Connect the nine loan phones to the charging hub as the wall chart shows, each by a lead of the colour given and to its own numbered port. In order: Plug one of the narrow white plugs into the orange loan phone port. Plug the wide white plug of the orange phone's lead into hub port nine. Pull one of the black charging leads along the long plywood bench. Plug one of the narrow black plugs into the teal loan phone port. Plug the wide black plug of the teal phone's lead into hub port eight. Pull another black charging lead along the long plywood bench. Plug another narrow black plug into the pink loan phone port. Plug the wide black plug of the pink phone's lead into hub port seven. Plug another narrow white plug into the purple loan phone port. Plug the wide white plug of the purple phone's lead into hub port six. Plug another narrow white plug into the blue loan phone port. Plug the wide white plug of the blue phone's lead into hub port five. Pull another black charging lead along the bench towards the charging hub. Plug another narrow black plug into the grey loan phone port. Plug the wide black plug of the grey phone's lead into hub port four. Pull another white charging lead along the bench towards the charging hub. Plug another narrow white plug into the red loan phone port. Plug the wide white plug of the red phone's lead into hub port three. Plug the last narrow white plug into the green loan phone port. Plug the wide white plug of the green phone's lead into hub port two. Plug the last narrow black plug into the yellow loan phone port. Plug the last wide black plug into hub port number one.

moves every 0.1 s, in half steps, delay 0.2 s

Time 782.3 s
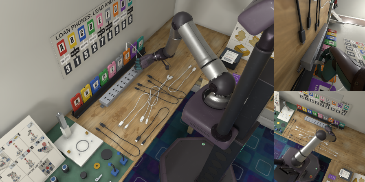C550 R503782542428549549443498418004t516533607i519559608m506545563r490543556l478542551e559675503

R496482503500504502500t501495500m500499507r500500504l500500503
R496476503500518500500t501499499m500498507r500499504l500499504
R496478503498536500500i499500500m500499507
R496482501498550500500i500499500m500500505r500497504l501497504
R498490500498558500500r500498504l501498503
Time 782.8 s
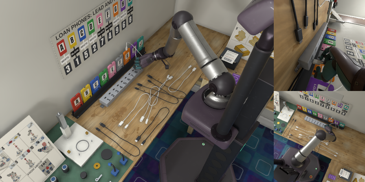C550 R502780543429548551441498420014t517526607i518567608m506544569r490543560l478541554e560673502

R500494500498560500500l501499503
R502498498498556500500m500500501r500500502
R504498497498540500500r500500502l500500501
Rl500500501
hold
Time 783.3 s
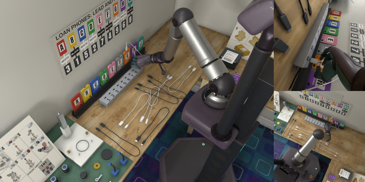C550 R502778544452549573415496447012t517527606i517566608m506544574r490540565l479539559e558667497

hold
hold
hold
R502498498498500502500t500505500i500495500
R502498498497500505500
R502498498495500507500i501495500
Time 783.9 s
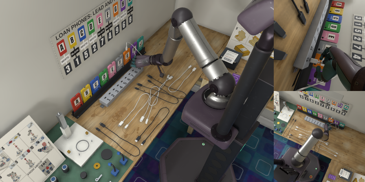C550 R503778544459550577411496455012t517527606i517566608m506543574r490540566l479539560e557666495

R502500500495500507500i501495500
R502500502497500507500t501501500i501495500
R505502503497500507500t500502500i500496500
R507504503t500503500
R507506503t500504500
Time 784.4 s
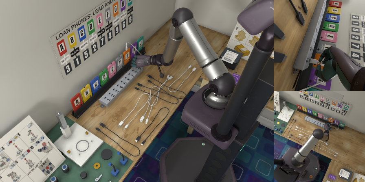C550 R503778544457550576411491456002t517533606i519558608m506543574r490540566l479539560e558667497

R506508501
R504510501t501502498i501496498m500500499r500500499
R502512498t501502498i501495498m500500498r500500498l500501498
R500516498m500500497r500500497
R502518498l501501498
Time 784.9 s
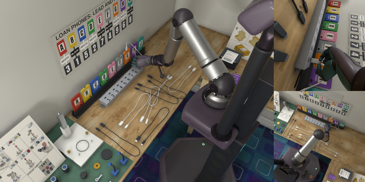C550 R503778544456549575411489455000t517536606i519557608m506543574r490540566l479539559e559668498

R504520499t501503499i501495498m500500498r500501498l501500498
Ri501494498m500500498r500501498
Rt501504498m500500497r500501498l500500498
R506506499t502505498i501493497r500501498
R506498499m500500498r500501498l500501498
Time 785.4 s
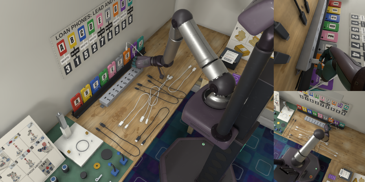C550 R503780544456549575411489455000t516536605i519556607m507543570r490541562l479540556e558670499

Rt502506497i502492496m500501498r500501498
Rt501507497i501493497m500501498r500501498l500501498
Ri501493497m500500497r500501498l500501498
Rm500500497r499501497
R502500498t501505497i501495498l500501498
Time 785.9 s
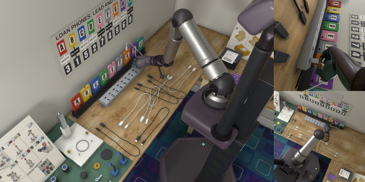C550 R503780544457550575411489456000t517537606i519553607m507544566r490542559l478541553e558669499

Rt501504498i501496499m500501498
Rt501503498i500498499m500501500
Rt501499499i500503500m500501503r501498503l500500501
R502500498t501495500i499509501m500500506r500498507l501498504
Rt501493502i499511501m500499509r500498508l501498505
Rt500493502i498510501
